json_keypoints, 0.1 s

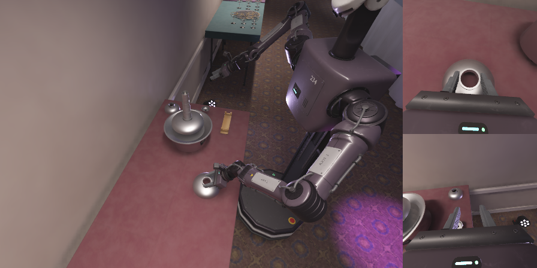R 399 -543 260, 76 -31 -58, -38 -93 0, 46. L 523 96 54, 69 -20 -70, -28 -96 0, 49. Base. Camera 591 591 984, -6 -66 -75, -99 11 -2
{"right": {"points": [308.5, -505.2, 329.2, 411.7, -512.2, 260.1, 386.8, -572.8, 260.1]}, "left": {"points": [440.4, 119.2, 137.8, 513.2, 62.4, 53.7, 532.3, 128.9, 53.8]}, "base": [0.0, 0.0, 0.000]}

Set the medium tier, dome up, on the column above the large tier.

{"right": {"points": [308.5, -505.0, 329.5, 411.6, -512.0, 260.3, 386.7, -572.7, 260.4]}, "left": {"points": [440.6, 118.7, 142.3, 514.6, 66.7, 58.1, 531.0, 123.7, 58.1]}, "base": [0.0, 0.2, 0.000]}
